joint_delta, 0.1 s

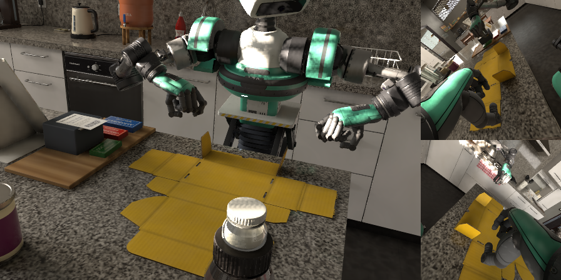R joints 63 49 -40 107 107 -78 -41, 456 -94 114, 1 24 -97, 1 97 24, 18, tips 17 24 106, 17 70 107, 6 44 74, -10 40 66, -22 39 60. L joints 35 83 -19 107 130 -73 -61, 428 285 100, 3 -23 -97, -22 95 -23, 19, tips 17 -23 106, 17 -70 107, 6 -44 75, -10 -40 66, -22 -39 60. Torso joints 228. Base. Camera 1342 289 474, -86 -31 -40, -36 93 5

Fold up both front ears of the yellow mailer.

R500500500499500500499501t500500500i500500500m500500501r500500501l500499500 L595462412510477496515499t500500500i500500500m500500500r500499500l500500500 B500500500
